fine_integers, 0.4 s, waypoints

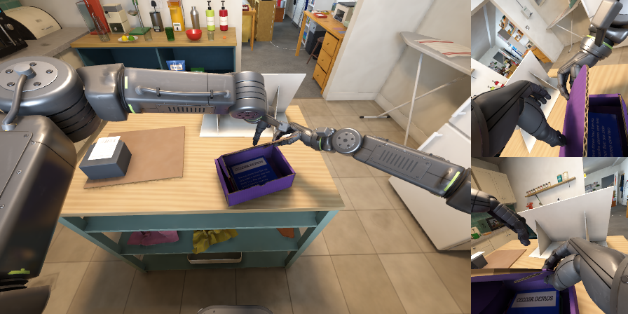R 577 -126 1015, -2 84 -54, 99 9 11, 0, tips 5 29 103, 18 37 101, 6 45 102, -9 55 102, -23 46 92. L 546 -77 1072, 11 1 -99, -88 47 -9, 67, tips 9 0 105, 18 -79 105, 3 -78 105, -11 -79 102, -23 -80 90. Base. Head 0 47. Camera 135 -1 1414, 68 0 -73, 0 -100 0
57698,-12649,101517,-14976,-17487,-9381,0,463,2939,10332,1760,3727,10081,630,4519,10176,-943,5504,10203,-2322,4566,9177,54562,-7670,107221,-15693,26079,-737,6658,946,48,10479,1758,-7906,10484,348,-7835,10521,-1056,-7894,10197,-2341,-8039,8967,0,0,0,9,8191

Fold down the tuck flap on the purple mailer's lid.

57846,-12723,101841,-15002,-17424,-9326,0,2325,6641,8123,1735,3564,9972,403,3363,9453,-953,4290,9702,-2318,4562,9178,53411,-7731,107996,-15469,25718,-1080,7259,1746,648,10279,1752,-7985,10477,350,-7848,10522,-1050,-7882,10179,-2348,-8036,8975,6,16,2,4,8190
